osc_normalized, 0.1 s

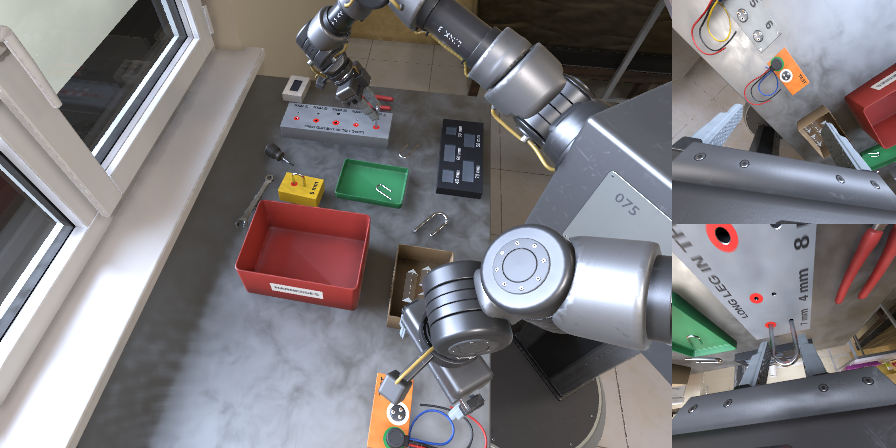R 168 -678 88, -49 37 -79, -61 -79 0, 38. L 457 -18 258, 0 0 -100, 0 -100 0, 110. Camera 623 72 846, -22 -51 -83, -90 44 -4

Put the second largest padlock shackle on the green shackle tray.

[-0.001, -0.004, 0.066, -0.010, -0.004, 0.014, 0.99, 0.000, 0.000, 0.000, 0.000, 0.000, 0.000, -1.00]
